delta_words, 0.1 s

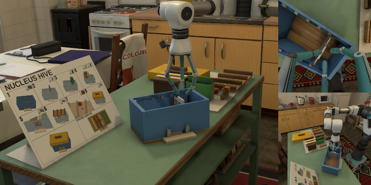R 132 486 1354, 0 100 1, 94 0 35, 30, tips 0 -16 200, 21 12 199, -21 12 200. Base. Camera 631, -2 34 94, 100 5 0

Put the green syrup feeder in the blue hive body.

R right 23 up 11 away 54 ccw 8 close 1t500500500i500500501m500500500 B500500500
